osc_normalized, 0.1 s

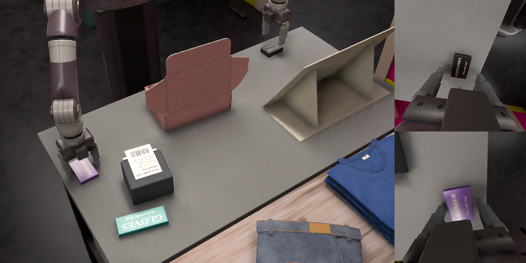R 544 -391 18, 0 0 -100, 15 -99 0, 77. L 289 437 71, 0 0 -100, -99 -16 0, 78. Base. Camera 1474 -463 1029, -64 31 -71, 45 90 -1

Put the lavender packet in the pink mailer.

[0.000, 0.000, 0.000, 0.000, 0.000, 0.000, -0.61, 0.000, 0.000, 0.000, 0.000, 0.000, 0.000, -0.67, 0.000, 0.000, 0.000]
